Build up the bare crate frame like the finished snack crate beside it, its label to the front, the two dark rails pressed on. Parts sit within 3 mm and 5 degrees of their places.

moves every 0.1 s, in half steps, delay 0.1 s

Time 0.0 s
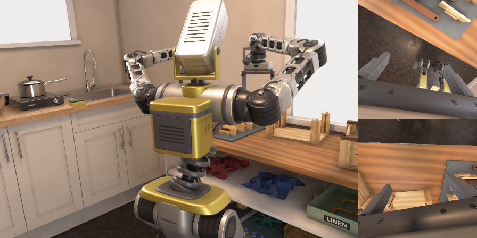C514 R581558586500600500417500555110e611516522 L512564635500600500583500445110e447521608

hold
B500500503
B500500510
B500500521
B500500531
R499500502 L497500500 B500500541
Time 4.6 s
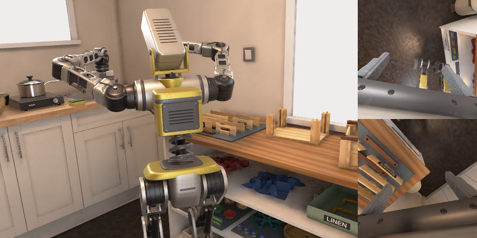C514 R484559672500600500401500483096e551516648 L400564658500600500598500520110e373521592

R537524523500534500460
R539524525500536500460
R541524526500538500469
R541524526500538500500
R541522526500538500500
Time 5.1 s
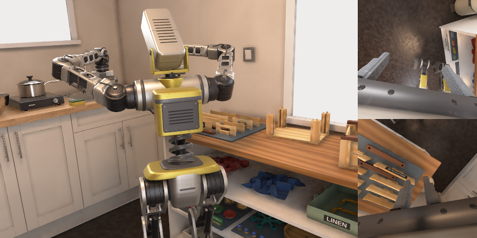C514 R494565679500600500401500516025e559519648 L400564658500600500598500520110e373521592

R541522526500538500500
R542520527500538500500
R543520525500538500500
R542518527500538500500e523502493
R542518527500538500500
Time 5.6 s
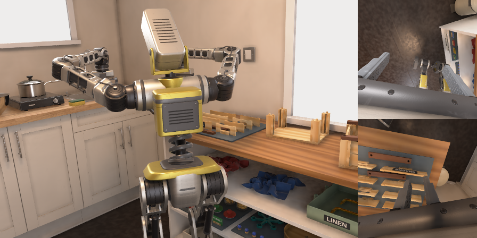C514 R504570685499600500412500547025e564522647 L400564658500600500598500520110e373521592

R542518527501538498500
R542520527500538500500
R542518527500538500500
R542518527500536500500
R542518527500536500500
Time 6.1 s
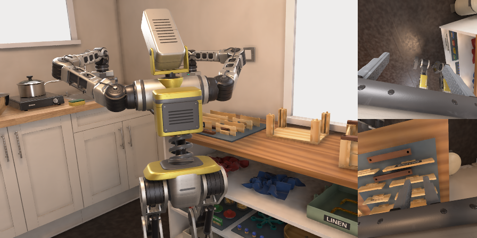C514 R517576693499600500436500577025e571524646 L400564658500600500598500520110e373521592

R543518525500538500500
R543518525501538498500
R542518527501538498500
R542518527500538500500
R542518527500538500500
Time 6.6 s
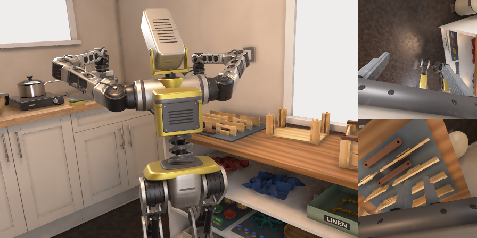C514 R528580701500600500467500594025e574527645 L400564658500600500598500520110e373521592

R542518527500536500500
R542518527500536500500
R542520527500538500500
R542520527501538498500e502506501
R542520527501538498500e499504502
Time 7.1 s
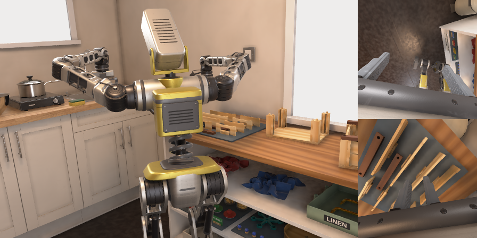C514 R538585707500600500498500600025e576530645 L400564658500600500598500520110e373521592

R541520526500538500500
R541522526500538500500
R541524526500538500500
R539524525500536500500
R539526525501536498500
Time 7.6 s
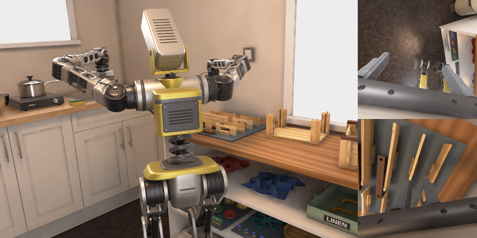C514 R550591714500600500532500595025e575533647 L400564658500600500598500520110e373521592

R539528525501538498500
R537530523500538500500
R531536521500538500500
R528538519500536500500
R520538513501532498500
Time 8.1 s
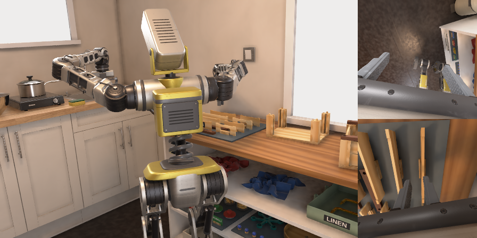C514 R559599720500600500563500578025e572539649 L400564658500600500598500520110e373521592

R511534508501526498500
R505520504500516500500
R502506501
hold
hold
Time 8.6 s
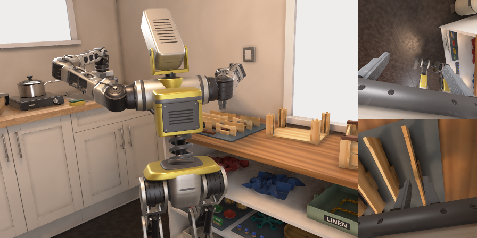C514 R561605722500600500575500566025e570543651 L400564658500600500598500520110e373521592

R500512500
R498524499503498500500
R500534497
R501534498
R500530500
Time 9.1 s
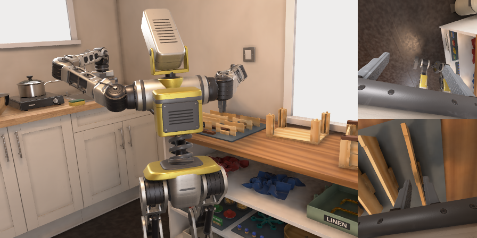C514 R561610721500600501574499567025e571544650 L400564658500600500598500520110e373521592

R499520502
hold
R500502500
hold
hold
R500500500500500500475
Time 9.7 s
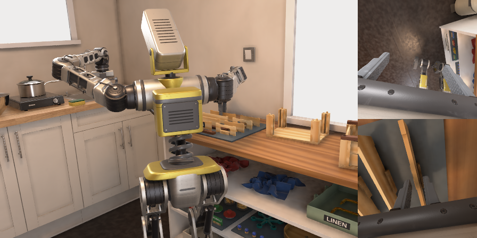C514 R561614721500600501574499567025e571547651 L400564658500600500598500520110e373521592

hold
hold
hold
R500490500
R500472500
R500448500
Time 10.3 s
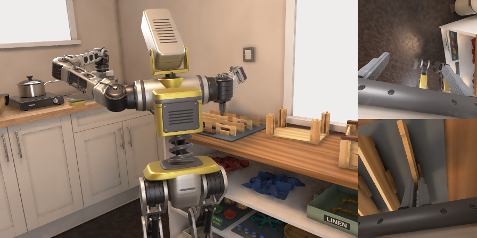C514 R561613722500600501574499567006e571545650 L400564658500600500598500520110e373521592

R500426500
R513416490
R535420471499498502500
R558434453e565456457
R572448442500498500500
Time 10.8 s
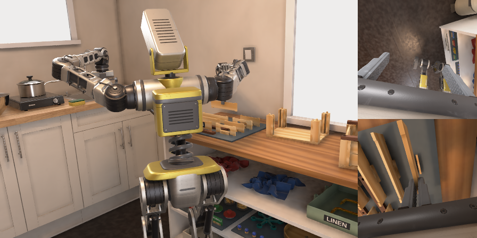C514 R566593718500600501573500568006e580535644 L400564658500600500598500520110e373521592

R577462435498496499500
R581470433
R581474433497496500500
R582478432
R582482432500498500500
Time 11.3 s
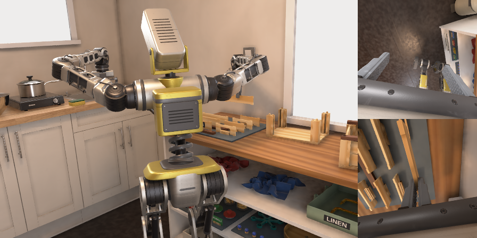C514 R585584702500600500572500570006e596533631 L400564658500600500598500520110e373521592

R582484432500498500500
R582486432500496500500
R584488433
R584490433498496499500
R582492432
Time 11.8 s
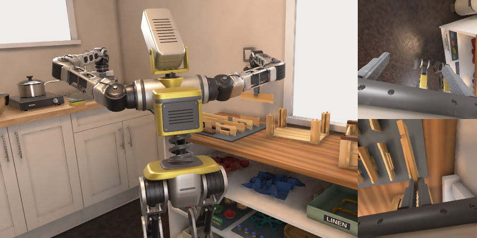C514 R610580682500600501570500572006e611541610 L400564658500600500598500520110e373521592

R582492432498496499500
R584494433
R584498433500498500500
R585500431500496500500
R581502433
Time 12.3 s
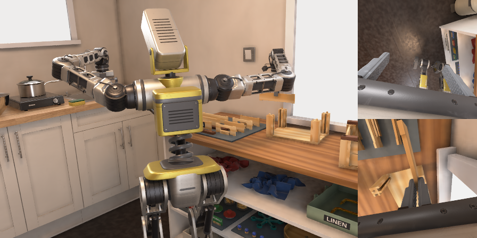C514 R632579664499600501567500574006e615551598 L400564658500600500598500520110e373521592

R574504438498498499500
R569508445498498499500
R564514448e504506478
R558518453498498499500
R540522467
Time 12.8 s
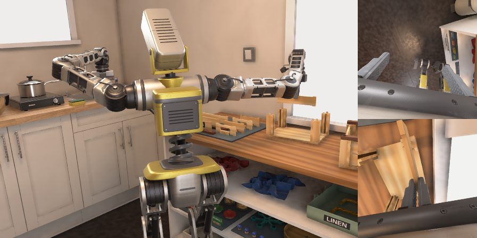C514 R649581649499600500566500575006e616555592 L400564658500600500598500520110e373521592

R523522483500498500500
R510514493
hold
hold
hold
R500500500
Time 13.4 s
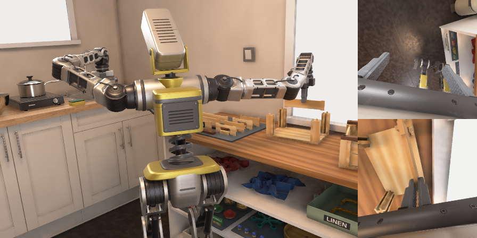C514 R655585644499600500565501576006e616556590 L400564658500600500598500520110e373521592

R500508500
R500516500501500498500
R500518500
R500520500
R500532500
R500548500
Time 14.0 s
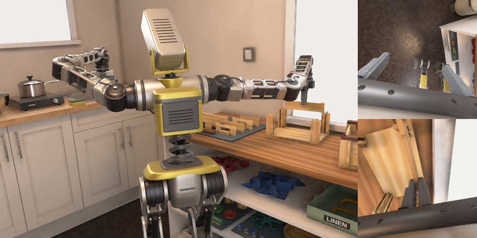C514 R655588644500600500565500576006e616557588 L400564658500600500598500520110e373521592

R500566500
R500576500e498522486
R500574500
R500566500
R500548500
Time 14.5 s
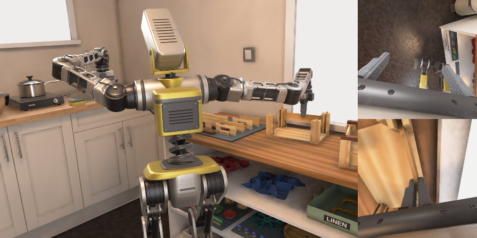C514 R655607645500600500565500576006e616561584 L400564658500600500598500520110e373521592

R500530500
R500514500
hold
hold
R500500500500500500519
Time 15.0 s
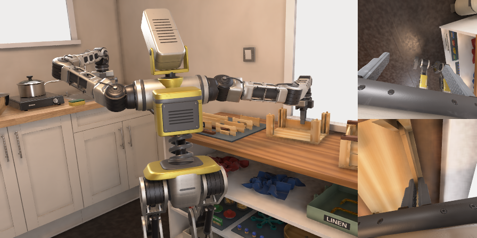C514 R655613645500600500565500576006e616562584 L400564658500600500598500520110e373521592

hold
hold
hold
R500496500
R500480500
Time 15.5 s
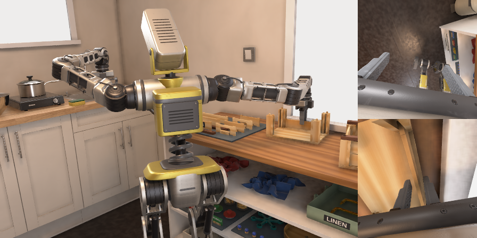C514 R655613645500600500565500576025e616562584 L400564658500600500598500520110e373521592

R500458500
R500432500
R499414502e501488516
R486408509e502486524
R470414520499502502500e499484524
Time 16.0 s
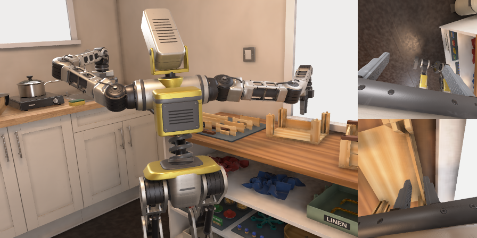C514 R655597645500600501565499576025e616560585 L400564658500600500598500520110e373521592

R444442538499504502500
R419474554500506500500
R408498561498506499500
R406508562500506500500
R406514562500506500500
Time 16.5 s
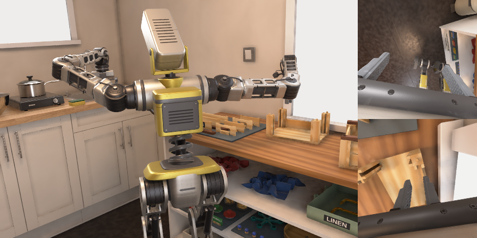C514 R637587657500600500568500573025e616556591 L400564658500600500598500520110e373521592

R408518561499506502500
R408524561500504503500
R408528561502504501500
R410532560502506501500
R414536558502506501500
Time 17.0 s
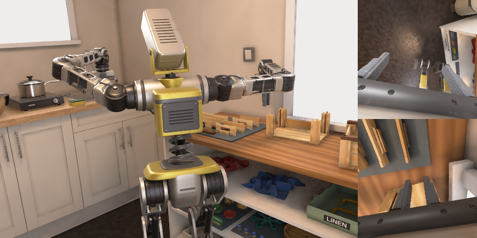C514 R612593673500600500571500570025e614550601 L400564658500600500598500520110e373521592

R424542550500506500500
R439544541e479480547
R459540527502502501500e486486532
R478530516502502501500
R492518504
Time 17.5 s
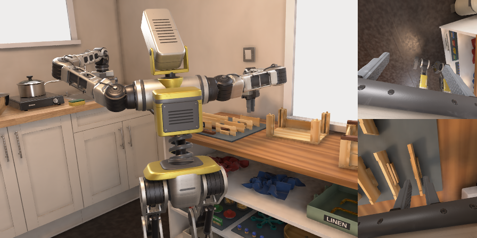C514 R596604684500600500574500567025e610544613 L400564658500600500598500520110e373521592

R499506502
hold
R500500500
R500502500
R500512500
R500524500502500501500
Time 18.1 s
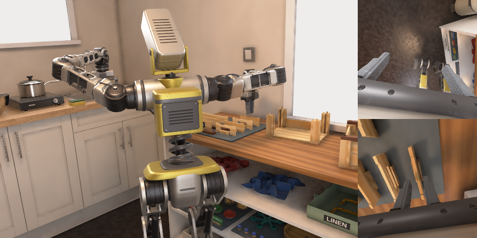C514 R595605684500600500574500567025e609545614 L400564658500600500598500520110e373521592

R499532502
R500534500
R500528500
R500520500
R500510500
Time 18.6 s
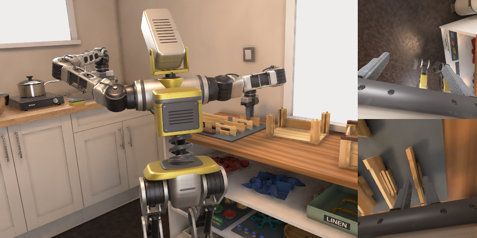C514 R595614684499600501574500567025e609546615 L400564658500600500598500520110e373521592

hold
hold
hold
R500500500500500500475
hold
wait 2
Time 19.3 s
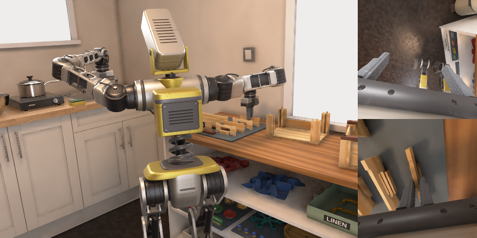C514 R595614684499600501574500567006e609546614 L400564658500600500598500520110e373521592

R500490500
R500474500
R500452500
R500432500
R501428496500508500500
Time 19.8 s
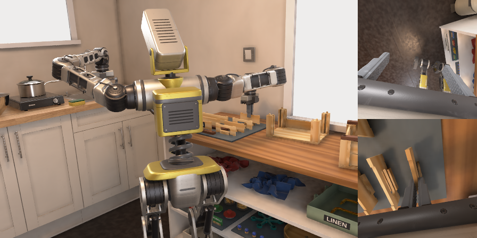C514 R595609684499600501574500567006e609545614 L400564658500600500598500520110e373521592

R507442488498522499500
R514458481498532499500
R519468474500536500500
R522474471500536500500
R521474469500536500500
